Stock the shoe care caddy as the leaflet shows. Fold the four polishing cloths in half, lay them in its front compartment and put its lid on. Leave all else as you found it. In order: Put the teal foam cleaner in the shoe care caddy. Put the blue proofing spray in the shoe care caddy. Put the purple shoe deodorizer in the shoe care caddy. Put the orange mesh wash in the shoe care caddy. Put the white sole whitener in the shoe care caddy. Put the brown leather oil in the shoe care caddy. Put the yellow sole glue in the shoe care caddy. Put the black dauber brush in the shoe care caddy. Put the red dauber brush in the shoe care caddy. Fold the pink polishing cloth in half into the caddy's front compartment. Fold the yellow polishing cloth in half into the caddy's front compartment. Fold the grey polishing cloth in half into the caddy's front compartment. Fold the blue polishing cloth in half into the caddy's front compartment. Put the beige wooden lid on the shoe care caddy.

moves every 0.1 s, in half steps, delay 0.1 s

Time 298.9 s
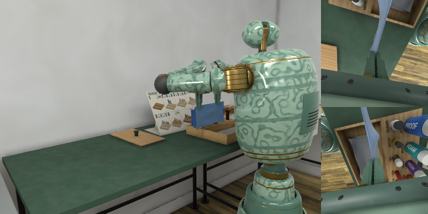C510 R582568627501600500434500575002e640525668 L552567600500600500565500424002e503527549

B489461495
B490463496
B491466496
B492469496
B493473497
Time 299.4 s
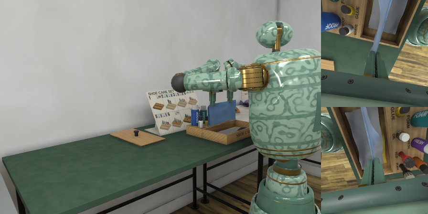C510 R603568637501600500436500577002e661525677 L572567611500600500564500423002e522527560

B494477498
B494480498
B495483498
B496486498
B497490498
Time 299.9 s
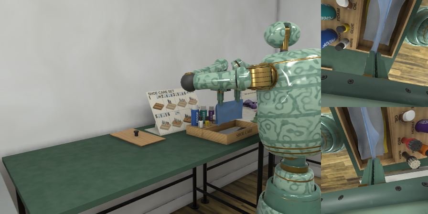C510 R616568643501600500436500577002e675525683 L584567617500600500563500423002e535527567

B498494499
hold
hold
hold
hold
